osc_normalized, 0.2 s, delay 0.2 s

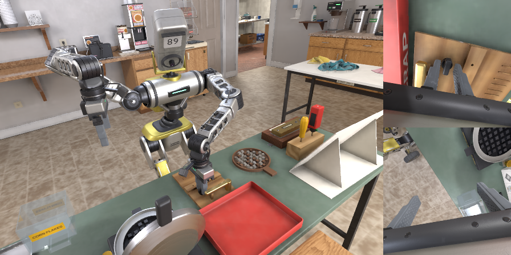R 330 -392 335, 0 0 -100, 96 -29 0, 110. L 451 -122 38, 0 0 -100, -100 0 0, 26. Base. Camera 1025 -470 671, -77 44 -47, 53 85 -8

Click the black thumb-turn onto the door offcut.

[0.000, 0.000, 0.000, 0.000, 0.000, 0.000, -1.00, 0.000, 0.000, -0.002, 0.000, 0.000, 0.000, 1.00, 0.000, 0.000, 0.000]
